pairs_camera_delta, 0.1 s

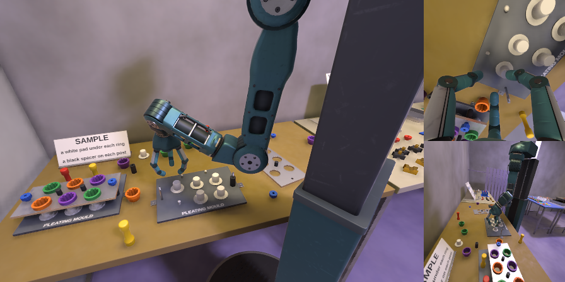R -143 97 706, 3 87 49, 16 48 -86, 49, tips 0 -33 153, 28 16 153, -28 16 152. Base. Camera 511, -3 -87 -49

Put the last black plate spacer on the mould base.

position x=-54 y=-20 z=+38 rotation rx=+0.2 ry=+2.1 rz=+1.3 index index_x=+0 index_y=+0 index_z=+0 middle middle_x=-1 middle_y=+0 middle_z=+0 | base forward=+0 left=+0 turn_left=+0.0
